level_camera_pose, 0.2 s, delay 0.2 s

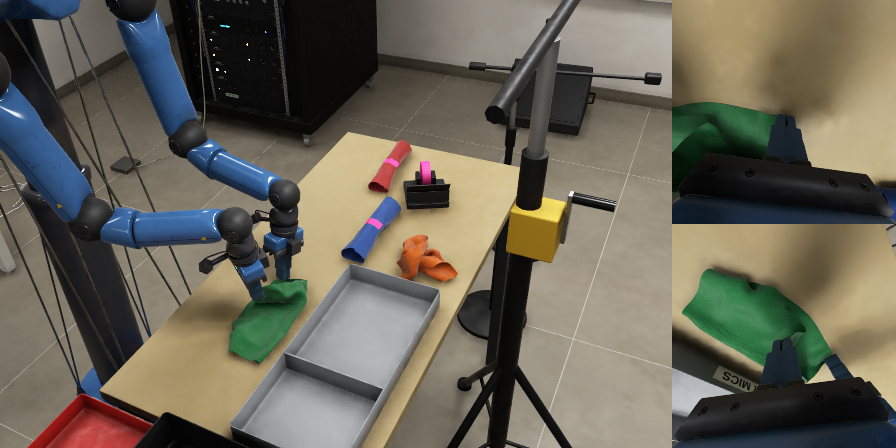R -249 1086 1183, 6 99 12, -46 -8 88, 2. L -202 1148 1318, -11 98 -13, 66 17 73, 2. Base. Camera 1165, -4 60 80, 100 6 0
R438772546506599512454492588002 L450787579489598487566517573002 B500500500

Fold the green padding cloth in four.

R438772546506599512454492588000 L449787579489599487566517573000
